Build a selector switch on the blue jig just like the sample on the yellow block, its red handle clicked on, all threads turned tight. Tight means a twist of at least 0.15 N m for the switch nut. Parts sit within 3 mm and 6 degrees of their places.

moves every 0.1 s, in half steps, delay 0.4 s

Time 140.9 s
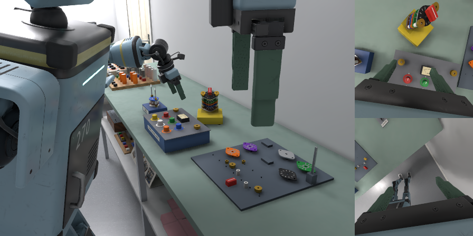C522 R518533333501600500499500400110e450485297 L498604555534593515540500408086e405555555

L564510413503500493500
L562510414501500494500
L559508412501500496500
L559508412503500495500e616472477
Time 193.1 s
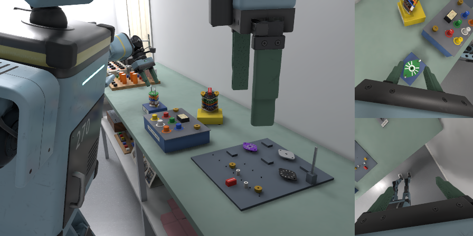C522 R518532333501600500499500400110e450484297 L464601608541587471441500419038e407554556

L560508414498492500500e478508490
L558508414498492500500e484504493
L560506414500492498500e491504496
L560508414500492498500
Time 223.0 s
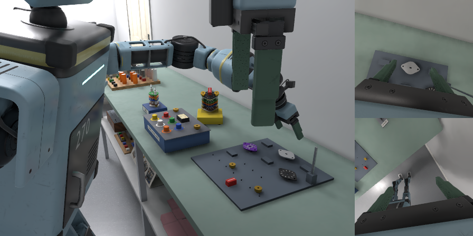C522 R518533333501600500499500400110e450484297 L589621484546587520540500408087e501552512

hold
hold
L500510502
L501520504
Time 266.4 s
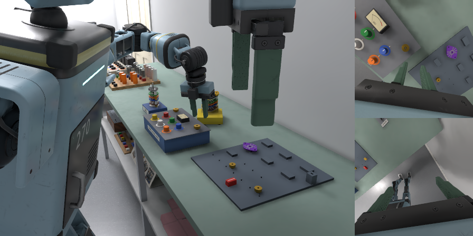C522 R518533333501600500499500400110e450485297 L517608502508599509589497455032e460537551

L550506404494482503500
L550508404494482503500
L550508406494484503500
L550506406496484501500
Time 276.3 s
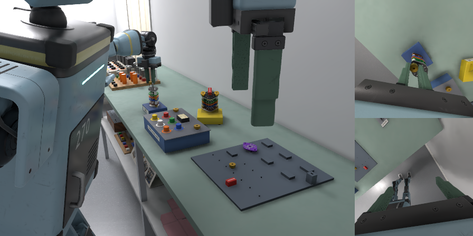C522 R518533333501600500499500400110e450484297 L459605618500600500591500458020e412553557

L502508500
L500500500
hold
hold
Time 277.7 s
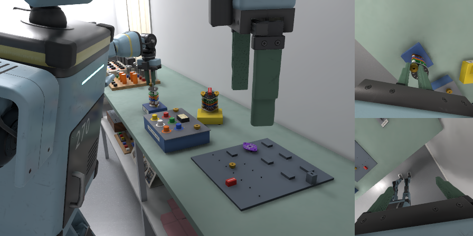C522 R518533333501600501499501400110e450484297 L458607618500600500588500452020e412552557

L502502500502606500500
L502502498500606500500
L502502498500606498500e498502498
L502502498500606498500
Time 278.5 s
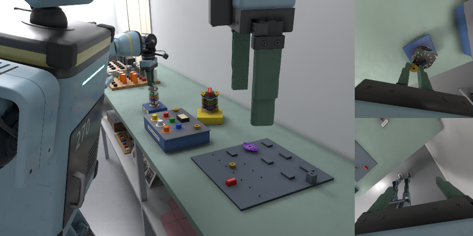C522 R518533333501600500499500400110e450485297 L458607618500600500453500412020e412552557

L502502498500606498500e498500498
L502502498500606500500
L502502498500598500500
L502502498500560500500
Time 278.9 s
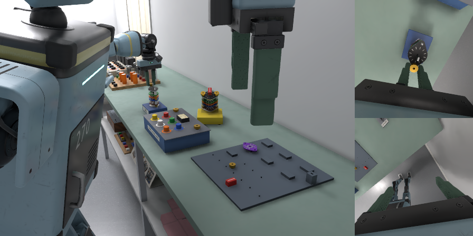C522 R518532333501600500499501400110e450484297 L458607618500600500404500472020e412551557

L502502498500522500500
hold
hold
L500500500
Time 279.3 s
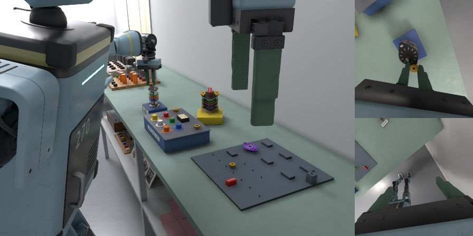C522 R518533333501600500499500400110e450484297 L459607618500600500410500543020e412550557

hold
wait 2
L500500500500500500510
L500500500500500500505
hold
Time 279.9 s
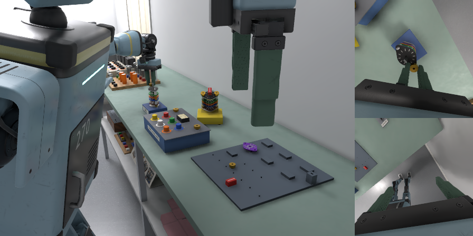C522 R518533333501600500499500400110e450484297 L459607618500600500412500547020e412550557

hold
hold
hold
L502502500500496500500
L502502498500462500500
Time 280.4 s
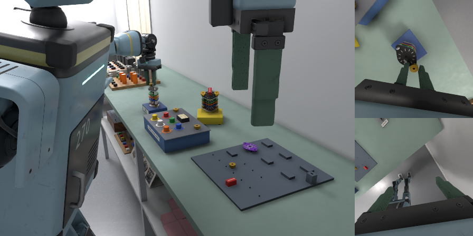C522 R518533333501600500499500400110e450484297 L458607618500600500412500547025e412550557

L502502500500420500500
L500500500500398500500e500502502
L500500500498394500500
L498500500498394500500
L500500500498392500500e502504502
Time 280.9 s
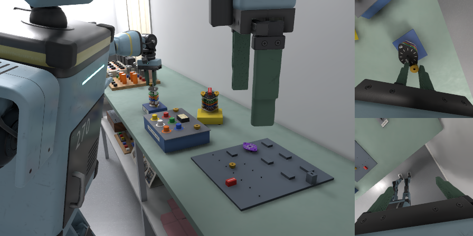C522 R518533333501600500499500400110e450484297 L459607618500600500402500518025e412550557

L500500500500392500500
L500500500500392500500
L500500500498392500500e500506498
L500500500498394500500
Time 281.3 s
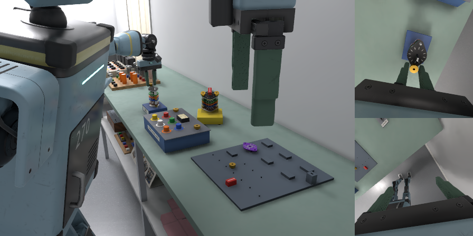C522 R518533333501600501499501400110e450484297 L459607618500600500420500441025e412550557

L500500500498394500500
L500500500500392500500
L500500500500392502500e500504500
L500500500498392500500
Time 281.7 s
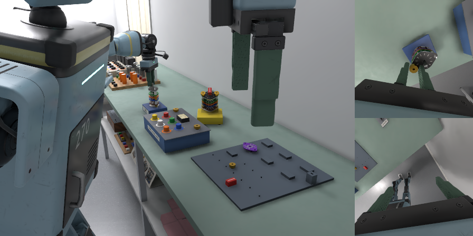C522 R518533333500600500499500400110e450485297 L459607618500600500489500401025e412551557

L500500500498392500500
L500500500498392500500e502504502
L500500500500394500500
L498500500500394500500
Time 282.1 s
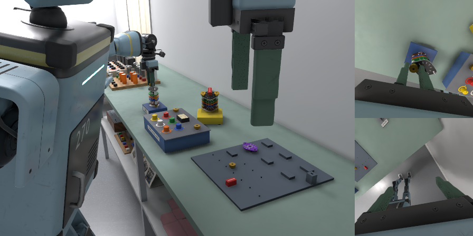C522 R518533333501600501499501400110e450484297 L459607618500600500565500424025e412551557

L500500500498392500500e502502502
L500500500498392500500
L500500500498392502500
L500500500498392502500e504504501
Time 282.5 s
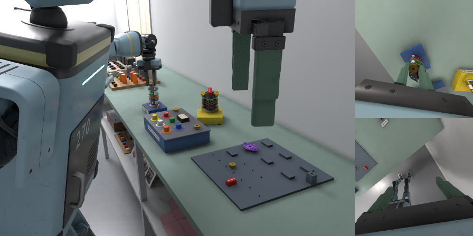C522 R518533333501600500499500400110e450484297 L459607618501600500600499496025e412551557

L502500500500392500500
L500500500500392500500
L498500500498394500500e500504498
L500500500498394500500
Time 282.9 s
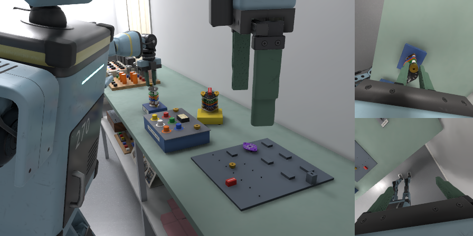C522 R518533333501600500499500400110e450484297 L459607618500600500571500571025e412552557

L500500500498392500500
L502498500500394500500e500502502
L500500500500428500500
hold
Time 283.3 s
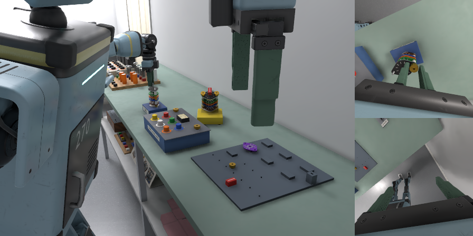C522 R518533333500600500499500400110e450485297 L459607618500600500497500600025e412552557

L498502500500496500500
L500500500500500500487
hold
hold
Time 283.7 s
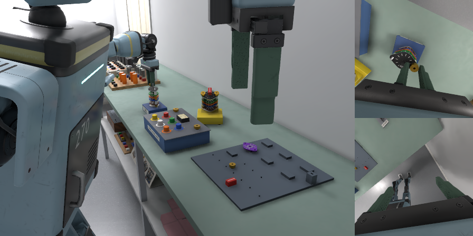C522 R518533333501600500499500400110e450484297 L459607618500600500447500585025e412552557

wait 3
L500500498500546500500
L500500498500592500500
L500500500500606500500e504502501
L500500500502608500500
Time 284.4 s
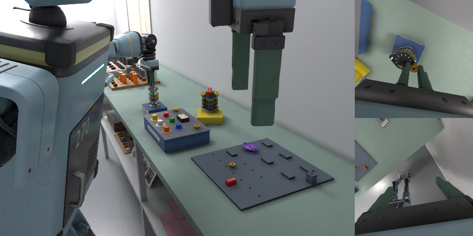C522 R518533333501600500499500400110e450484297 L459607618500600500447500585020e412552557

L502500500502608500500
L500500500502608500500e500500502
L500500500502608500500
L500500500502608500500
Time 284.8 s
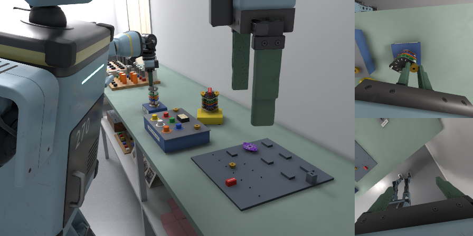C522 R518533333501600500499500400110e450484297 L459607618500600500509500600020e412552557

L500500500502608498500e498502500
L502500500502608498500
L502500500502608498500
L502500500502606498500e496500499
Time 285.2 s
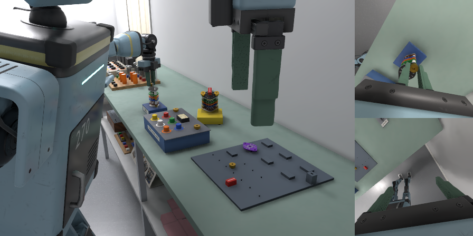C522 R518533333501600500499500400110e450484297 L459607618500600500579501561020e412551557

L502500500502606498500
L502502500502608498500
L502502500502608498500e498500500
L502502500500608498500
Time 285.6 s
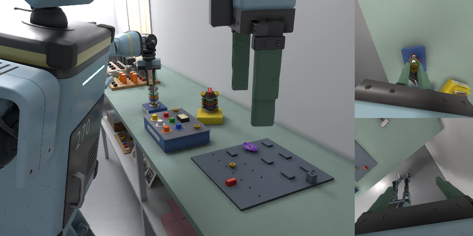C522 R518533333501600500499500400110e450484297 L458607618500600500599500484020e412551557

L502502500500608500500e502504500
L502502500502608500500
L502502500500608498500
L502502500500608498500e500500500
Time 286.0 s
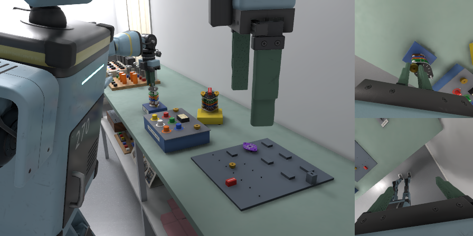C522 R518533333501600500499500400110e450484297 L458607618500600500556500417020e412551557

L502502500500608498500
L504502499502608500500
L502502500502608500500e498504498
L502502498500608498500
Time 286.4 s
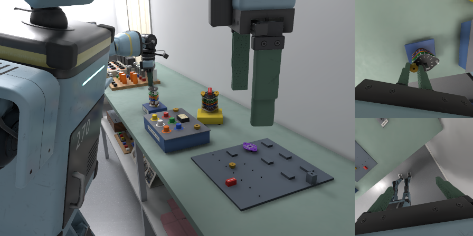C522 R518533333501600501499501400110e450484297 L458607618500600500477500403020e412551557

L502502498500608498500
L502502498500608498500
L502502498502608498500e498504502
L502502498502600498500
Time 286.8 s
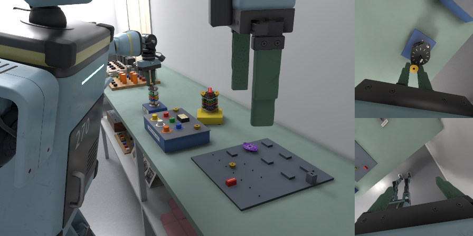C522 R518533333501600500499500400110e450484297 L458607618500600500413500451020e412551557

L502502498500562500500
hold
hold
hold
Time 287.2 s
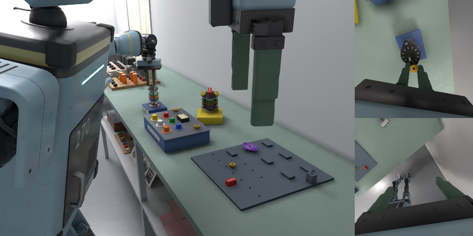C522 R518532333501600501499501400110e450484297 L459607618500600500405500530020e412550557

L500500500500500500500
hold
hold
hold
L500500500500500500510
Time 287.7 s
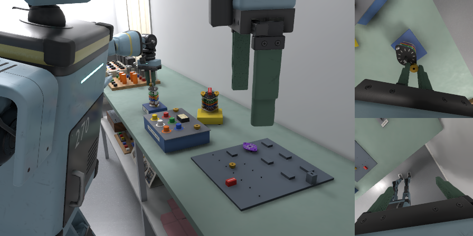C522 R518533333501600500499500400110e450484297 L459607618500600500412500547020e412550557

L500500500500500500505
hold
L500500500
L500500500500482500500
L502502500498440500500
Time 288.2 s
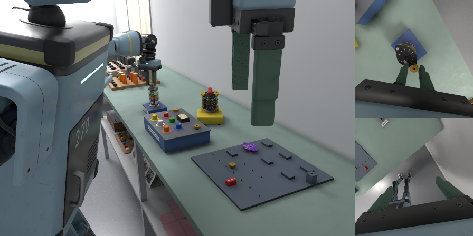C522 R518533333501600500499500400110e450484297 L459607618500600500412500547025e412550557

L502502498498406500500
L500500498500394500500e496504501
L498500500500392500500
L500500500498392500500
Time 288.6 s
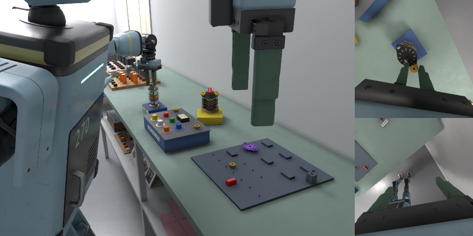C522 R518533333501600500499500400110e450484297 L459607618500600500404500528025e412550557

L500502500498392500500e502504500
L500500500500392500500
L500500500500392500500
L500498500498394500500e500502498
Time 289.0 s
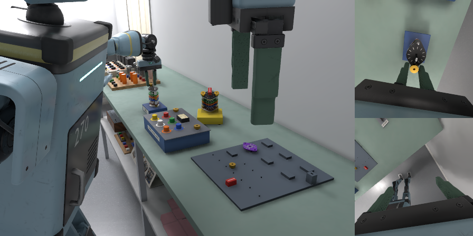C522 R518533333501600500499501400110e450483298 L459607618500600500414500449025e412549557

L498500500498394500500
L502500500500392500500
L502500500500392500500e500502502
L500500500498392500500
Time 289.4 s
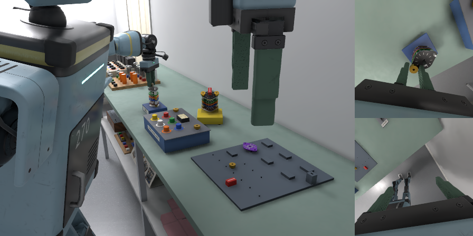C522 R518532333501600501499501400110e450484297 L459607618500600500479500402025e412550557

L498500500498392500500e502504502
L500500500500394500500
L500500500500392500500
L500500500498392500500e500504498
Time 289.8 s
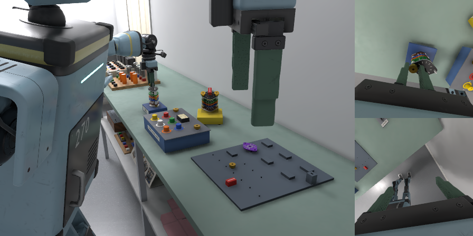C522 R518533333501600500499501400110e450484297 L459607618500600500557500418025e412550557

L500500500498392500500
L500500500498392500500
L500498500498394500500e500502500
L500500500498394500500
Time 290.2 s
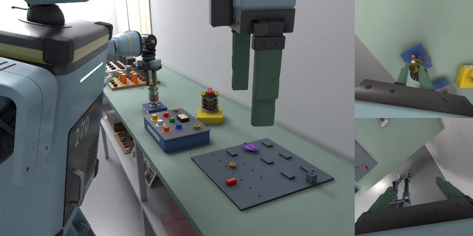C522 R518533333501600500499500400110e450484298 L459607618501600500599499486025e412551557

L500500500500392502500
L500502500498392502500e502504500
L500500500498392500500
L500500500498392500500
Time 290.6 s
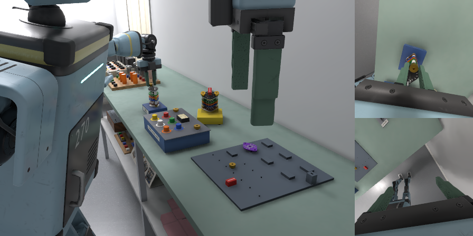C522 R518532333501600501499501400110e450484297 L459607618501600500578500563025e412551557

L500500500500394500500e500504502
L500500500500394500500
L500500500498410500500
L500500500498452500500
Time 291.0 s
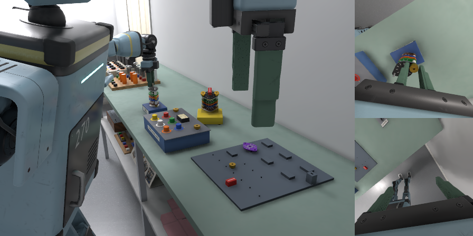C522 R518533333501600500499500400110e450484297 L459607618500600500506500600025e412551557

L500500500500486500500
L500500500
L500500500500500500487
hold
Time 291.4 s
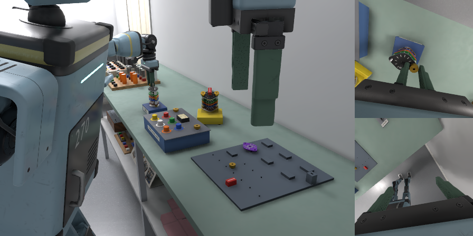C522 R518533333501600500499500400110e450484297 L459607618500600500448500585025e412551557

hold
hold
hold
hold
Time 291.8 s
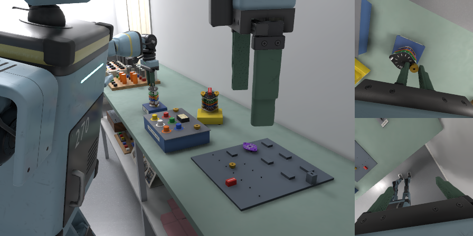C522 R518533333501600500499500400110e450484297 L459607618500600500447500585020e412551557

L500500498500546500500e500506500
L500500498500592500500
L500500500502606500500
L500500500502608500500e500498502
L500500500502608500500
L502500500502608500500e498502498
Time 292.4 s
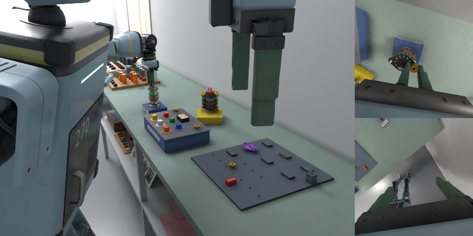C522 R518533333501600500499500400110e450484297 L459607618500600500478500598020e412551557

L502500500502608500500
L502500500502608498500
L500500500502608498500e496504499
L500500500502608498500
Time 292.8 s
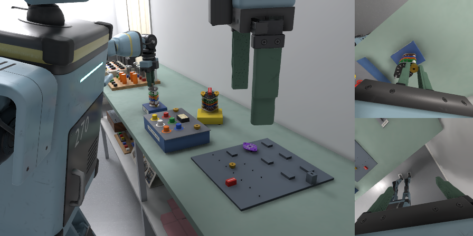C522 R518533333501600500499500400110e450484297 L459607618500600500557500582020e412551557

L502500500502608498500
L502500500502608498500
L502500500502608498500e498502500
L502500500502606498500
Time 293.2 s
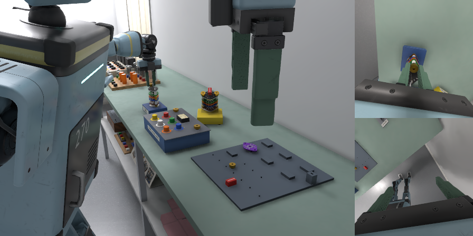C522 R518533333500600500499500400110e450484297 L459607618500600500599500514020e412551557

L502500500502606498500
L502500500502608498500e498502500
L502500500500608500500
L502502500500608500500
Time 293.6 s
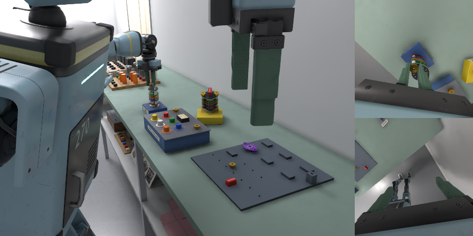C522 R518532333501600500499501400110e450484297 L458607618500600500578500438020e412550557

L502502500502608498500e498500500
L502502500502608498500
L502502500502608500500e500502502
L504502499502608500500
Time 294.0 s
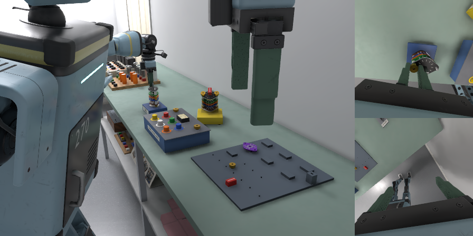C522 R518533333501600500499500400110e450484297 L458607618500600500507500400020e412550557

L504502499500608500500e502502498
L502502500500608500500
L502502498502608498500
L502502498502606498500e494504499
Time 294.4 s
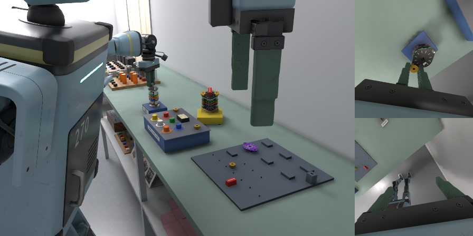C522 R518532333501600500499500400110e450483298 L458607618500600500432500427020e412550557

L502502498500608500500
L502502498500600500500
L502502498500562500500
hold
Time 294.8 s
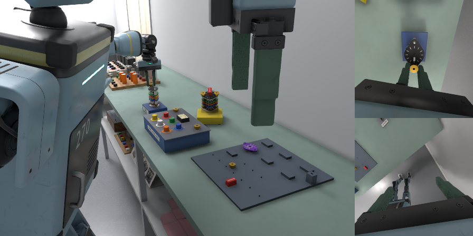C522 R518532333501600500499500400110e450484297 L458608618500600500400500500020e412550557

hold
L502502498500500500500
L500500500
hold
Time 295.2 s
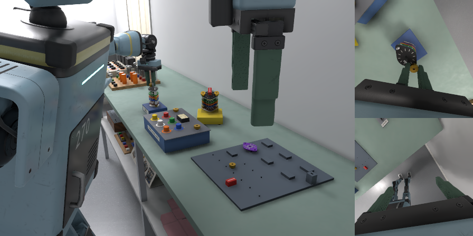C522 R518533333501600500499500400110e450484297 L459608618500600500412500547020e412549557

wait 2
L500500500500500500510
L500500500500500500505
L500500500500496500500
L500500500498462500500
L500502498498420500500
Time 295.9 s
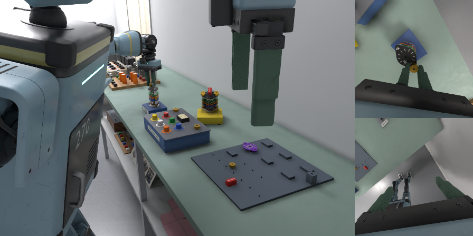C522 R518533333501600500499500400110e450484297 L459608618500600500412500547024e412549557

L502502498500398500500e496502499
L500500500500394500500
L500500500498392500500
L500500500498392500500e500504498
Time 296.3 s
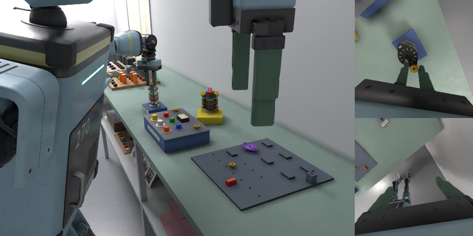C522 R518533333501600500499500400110e450484297 L459608618500600500402500518025e412549557

L500500500500392500500
L500500500500392500500
L500500500498392500500e502500502
L500500500498394500500
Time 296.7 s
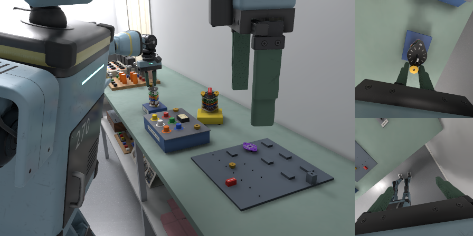C522 R518533333501600500499500400110e450484297 L459608618500600500419500441025e412549557

L500500500498394500500
L500502500498392500500e502504502
L500500502500392500500
L500500500500392502500
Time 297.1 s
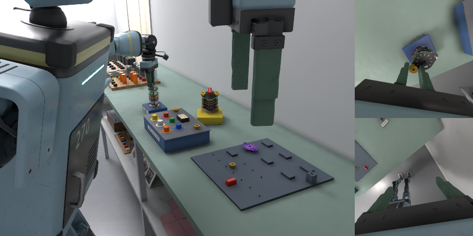C522 R518532333501600501499501400110e450484297 L459607618501600500489500401025e412549557

L500500498498392500500e498504498
L500500500498394500500
L500500500498392500500
L502498500500392500500e500504502
